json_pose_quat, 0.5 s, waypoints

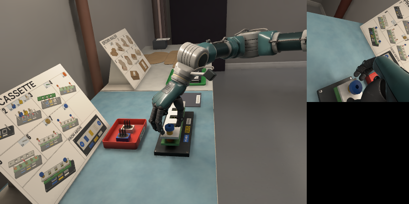R 613 -60 940, 0 -1 -100, 82 57 -1, 46, tips 15 16 124, 24 77 125, 6 77 125, -10 40 66, -22 39 59. Base. Camera 542 588 1325, 16 -90 -42, -99 -13 -9
{"arm": {"position": [0.613, -0.060, 0.940], "rotation": [0.001, 0.461, 0.887, -0.005], "gripper": 0.046, "thumb": [0.015, 0.016, 0.124], "index": [0.024, 0.077, 0.125], "middle": [0.006, 0.077, 0.125], "ring": [-0.010, 0.040, 0.066], "little": [-0.022, 0.039, 0.059]}, "base": [0.000, 0.000, 0.000]}

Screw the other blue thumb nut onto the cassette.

{"arm": {"position": [0.614, -0.060, 0.941], "rotation": [0.000, 0.068, 0.998, 0.001], "gripper": 0.035, "thumb": [0.015, 0.021, 0.124], "index": [0.024, 0.071, 0.125], "middle": [0.006, 0.071, 0.125], "ring": [-0.010, 0.040, 0.065], "little": [-0.021, 0.039, 0.059]}}
